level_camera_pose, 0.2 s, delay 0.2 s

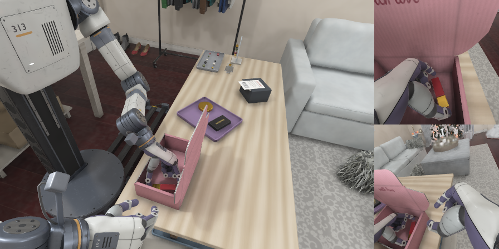R -69 459 222, 24 62 75, 95 0 -31, 18, tips 15 24 125, 15 70 126, 6 44 74, -10 40 66, -21 39 60. L -36 603 369, 1 85 -53, -100 0 -2, 55, tips 15 1 124, 15 -94 126, 6 -43 74, -10 -41 65, -22 -39 59. Base. Camera 638, 4 68 74, 100 -6 0
R483615306524562575595500469018t500500500i500500500m500500500r500500500l500500500 L491651342501585447400500498055t500500500i500500500m500500500r500500500l500500500 B500500500

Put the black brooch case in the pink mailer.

R483615306524562575595500469017t500501500l501500499 L494633352509583445401501486070t500510499i501490498m500500499r500501500
